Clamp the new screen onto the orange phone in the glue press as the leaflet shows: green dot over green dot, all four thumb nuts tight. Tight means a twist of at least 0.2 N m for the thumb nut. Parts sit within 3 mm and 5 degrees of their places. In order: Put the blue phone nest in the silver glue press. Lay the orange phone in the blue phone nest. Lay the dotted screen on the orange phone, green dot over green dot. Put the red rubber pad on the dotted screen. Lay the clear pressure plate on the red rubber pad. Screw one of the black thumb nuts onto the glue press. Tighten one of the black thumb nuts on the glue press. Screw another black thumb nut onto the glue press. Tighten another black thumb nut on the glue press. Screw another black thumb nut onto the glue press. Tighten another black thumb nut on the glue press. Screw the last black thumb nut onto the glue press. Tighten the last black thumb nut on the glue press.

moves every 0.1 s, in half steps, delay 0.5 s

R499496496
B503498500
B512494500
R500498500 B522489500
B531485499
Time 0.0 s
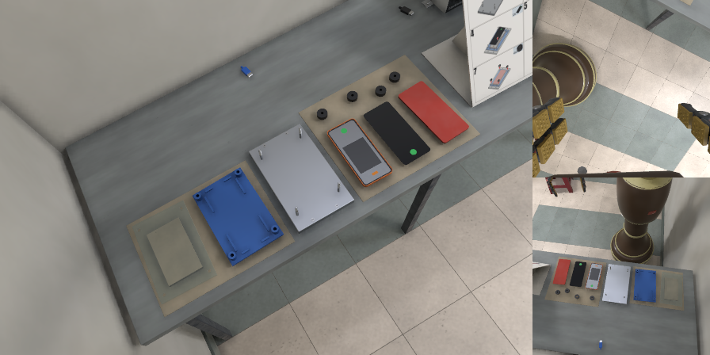C564 R600653304500600501556499583132e567522226

B536482499
B538481499
B535482500
B527486500
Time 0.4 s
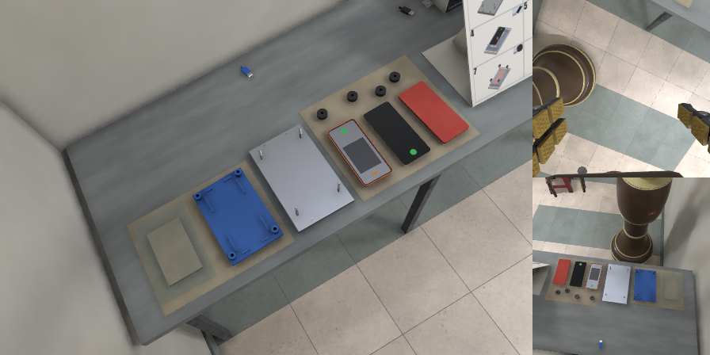C564 R599652306500600501556499583132e566522228

B517491500
hold
hold
hold
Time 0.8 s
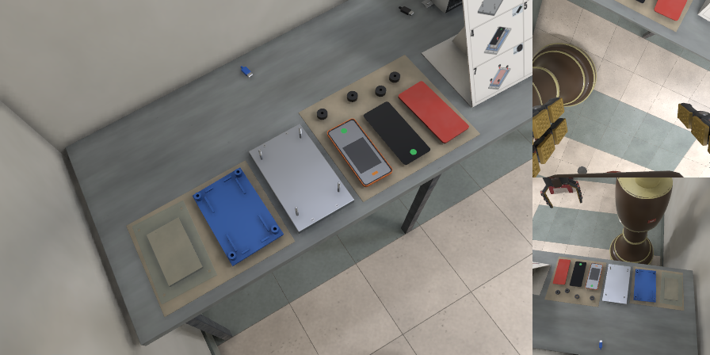C564 R590653323500600500556500583132e558522242

hold
hold
hold
hold
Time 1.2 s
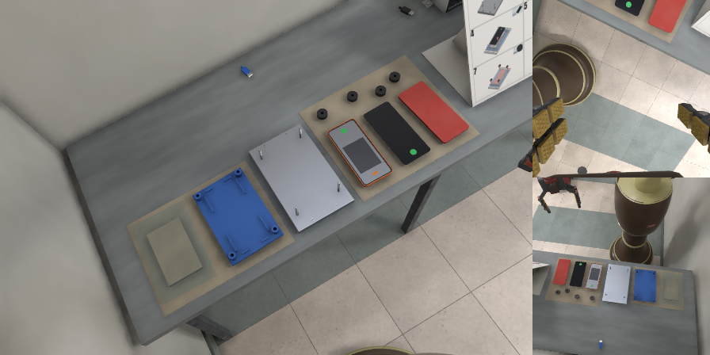C564 R587653328500600500556500583132e554522249

hold
R481504494
R455512498500502500500
R429520499500506500500
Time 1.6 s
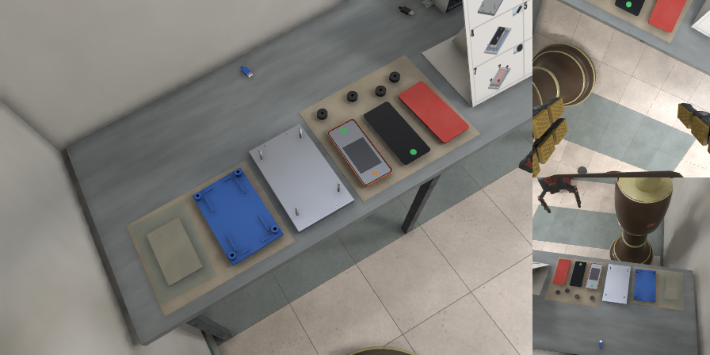C564 R587653328500600500556500583132e554522250

R413524499500506500500
R405530498500508500500
R403530499500508500500
R403530497500508502500
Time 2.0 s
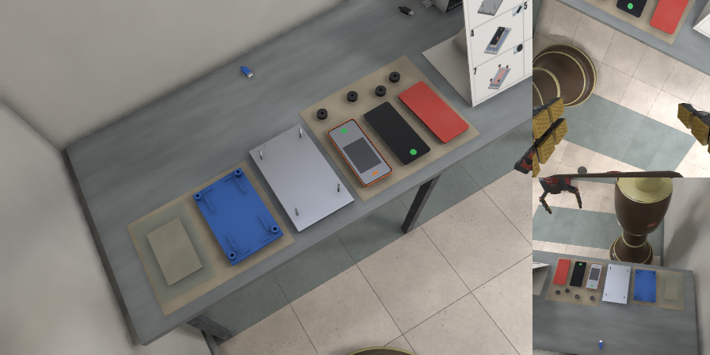C564 R584654328500600500556500583132e553522250

R403528497502510502500
R403528497502512502500
R403530497500512502500
R403530499501510504500
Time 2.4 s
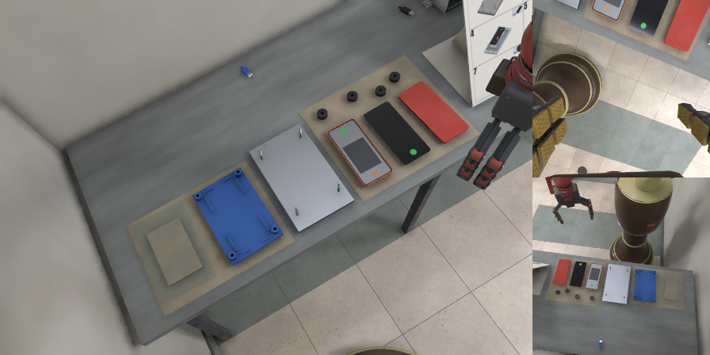C564 R565660329501600500561499579132e547522251

R401530499501510504500
R401530499500512502500
R403530499500512502500
R403528499502512502500
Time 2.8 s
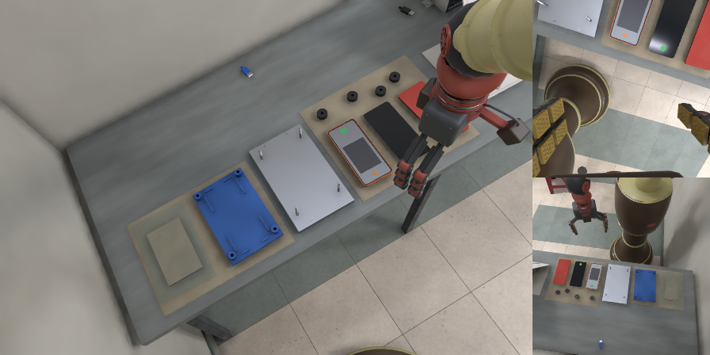C564 R544667329502600500567499574132e540524254

R403530499501512504500
R401530499501512504500
R401530499500512502500
R401530499500510502500
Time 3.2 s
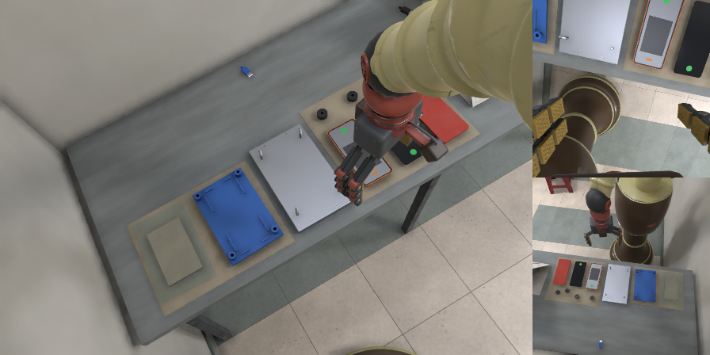C564 R522675329502600500573499568132e531527259

R403530499500510502500
R403530499503508504500
R403528499503508504500
R407528498500508502500
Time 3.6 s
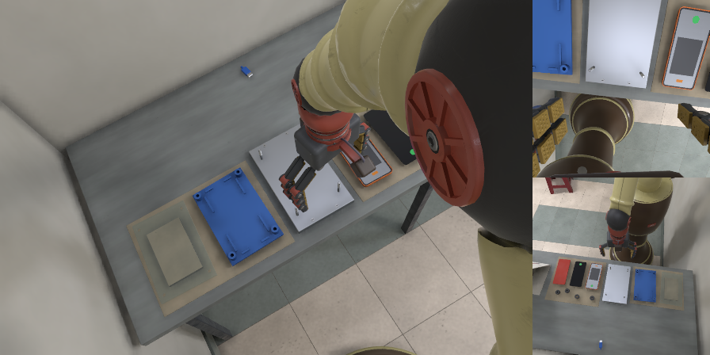C564 R501682329501600500579499561132e521532264

R415524501500506502500
R436518500
R460510499501502504500
R482502498
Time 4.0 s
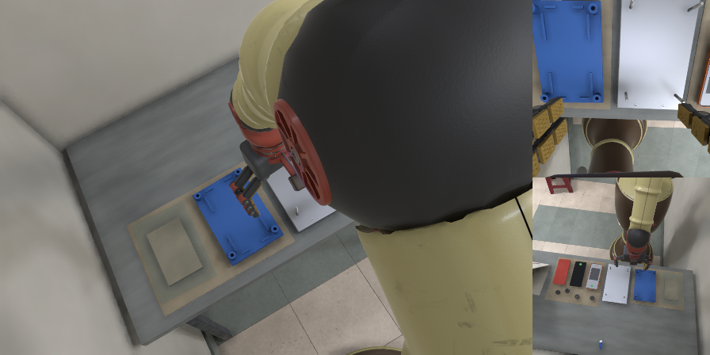C564 R479689329501600500584499555132e509538269

R496498497
hold
hold
hold
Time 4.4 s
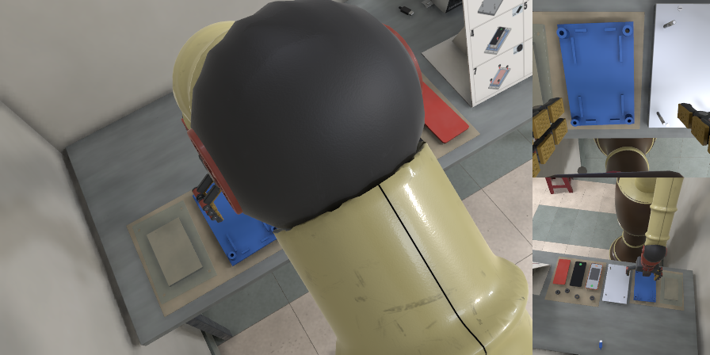C564 R463695330501600500586499552132e499544272

hold
hold
R501494496
hold
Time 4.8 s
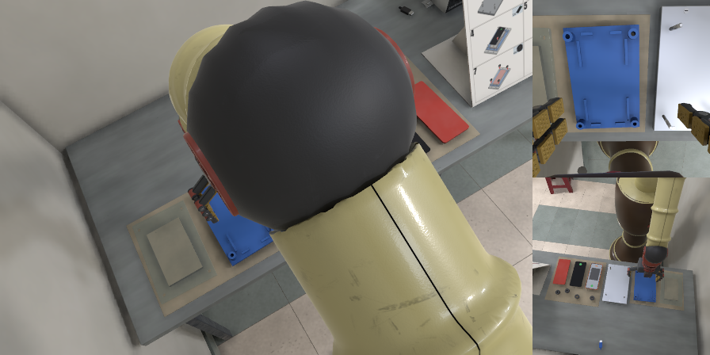C564 R461695329500600500586500551132e498545272

hold
R500496498
hold
R496504497
R489520495
R479540497
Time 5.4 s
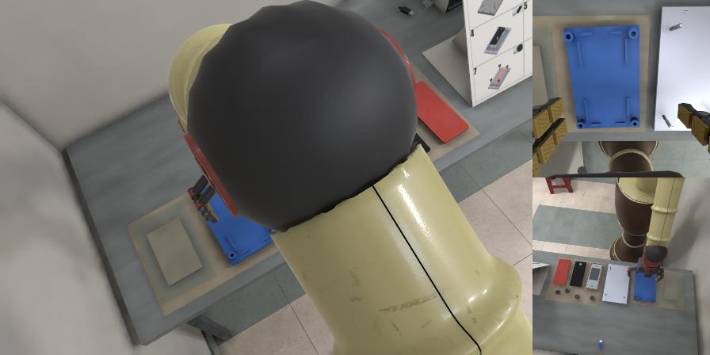C564 R461695329499600500586500551132e498545272

R469558496
R469568496502500500500
R475568497502500500500
R485558496
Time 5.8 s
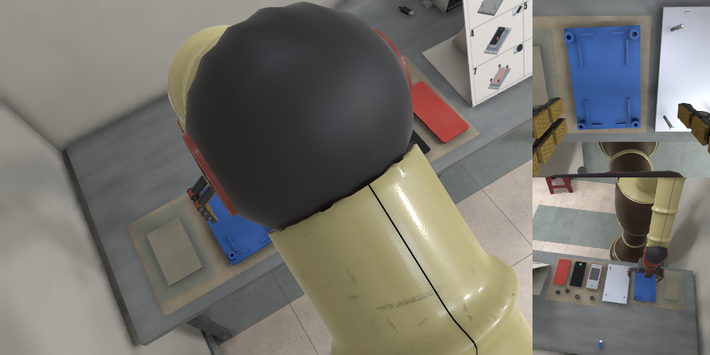C564 R461696329500600500586501551132e497545272

R495544495
R501530496
R502520498
R502512500
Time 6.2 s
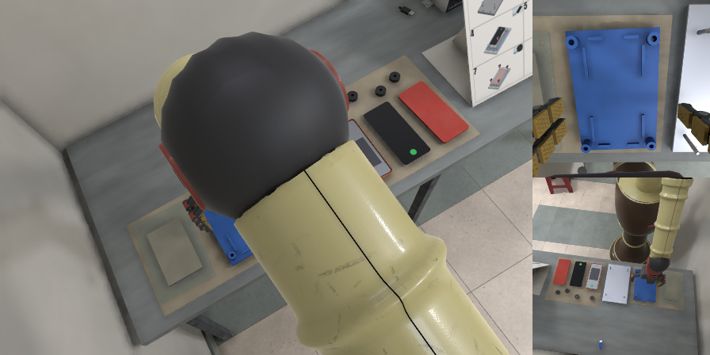C564 R454709329500600500586500551132e491554277

R500504498
R500498498
hold
R502496498500500500485
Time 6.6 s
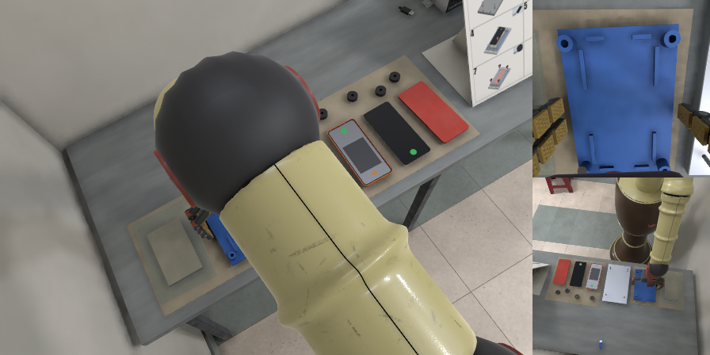C564 R453719329500600500586500551132e487562281

hold
hold
hold
hold
hold
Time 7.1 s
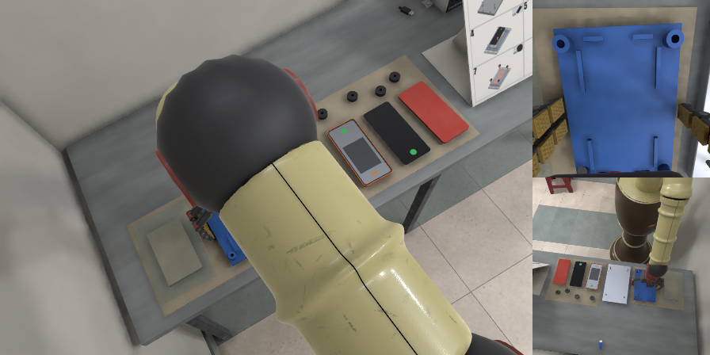C564 R453721329500600500586500551132e486563282

hold
hold
hold
hold
R500480498
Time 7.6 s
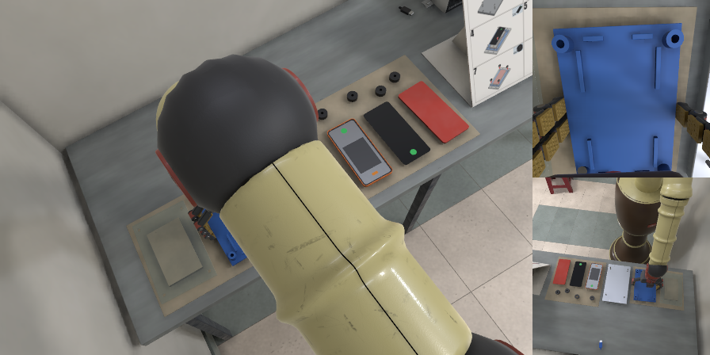C564 R453721329500600500586500551126e486563282

R502462498
R502440500
R508428501500502500500
R530438516
R556462531500502500500
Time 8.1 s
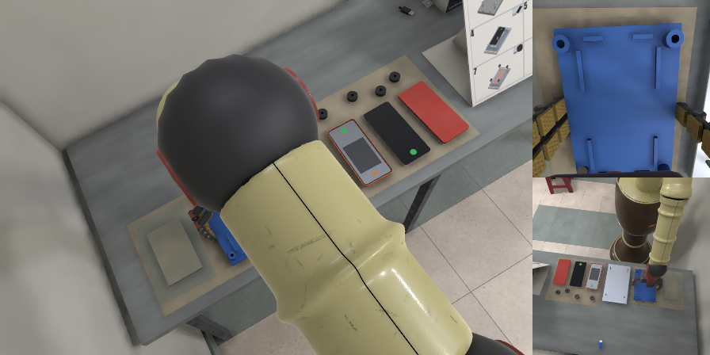C564 R453720329500600500586500551125e487563282

R574484541500504500500
R577494546
R572500541500502498500
R561498534500502498500
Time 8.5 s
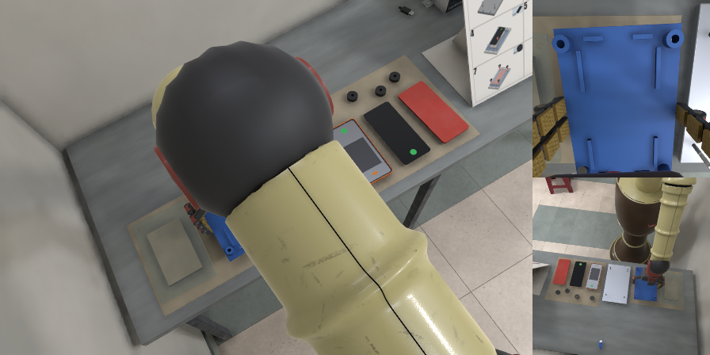C564 R454710329500600501586500551125e490556278

R546496524
R530496516
R517496506
hold
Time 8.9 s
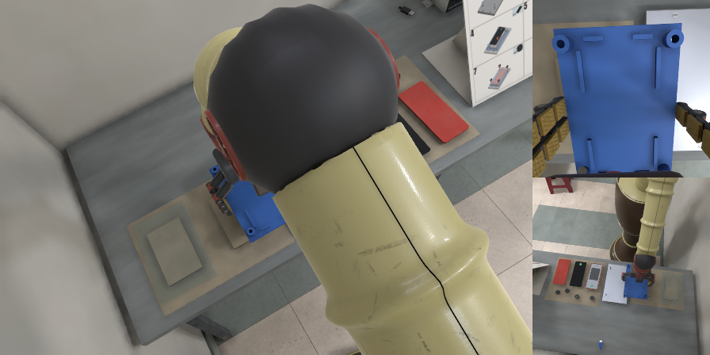C564 R468705338499600500587501549125e499553281

hold
hold
R517496510
R537496523
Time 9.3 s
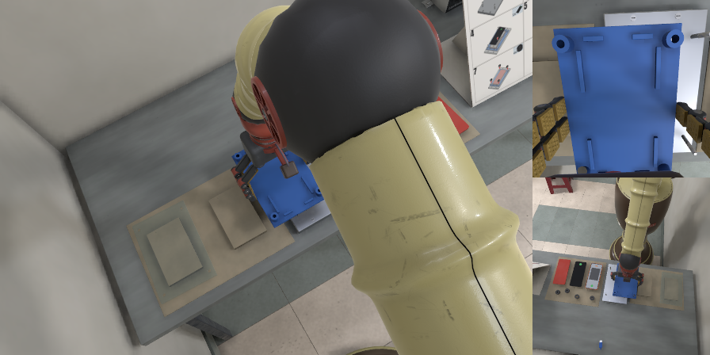C564 R478706344500600500588500548125e505554285

R544496527
R537498523
R522504513502502500500
R508510503
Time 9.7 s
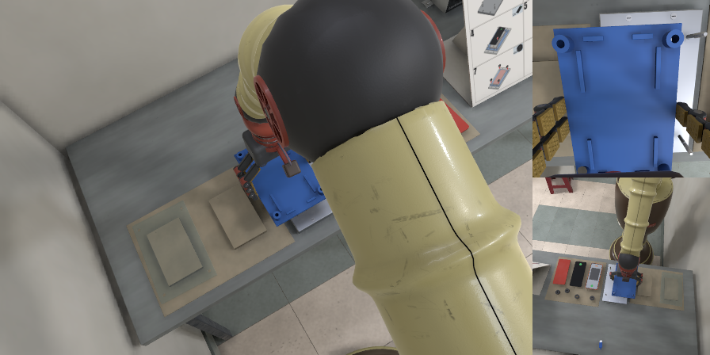C564 R479706344500600500588500548125e505554285

R502514498
R502518498
R502530498
R502544498
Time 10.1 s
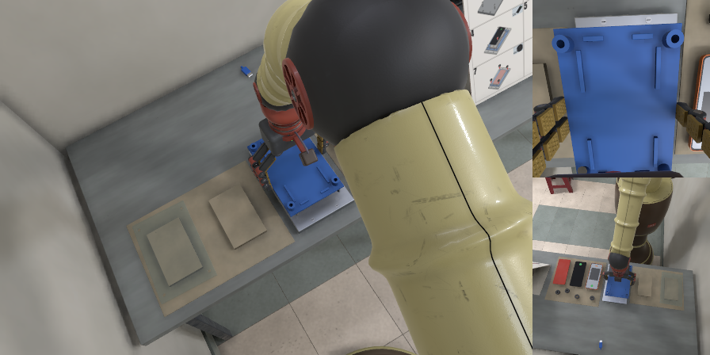C564 R487706350500600500588500548125e509555288

R500538498
R500526498
R500510498
hold
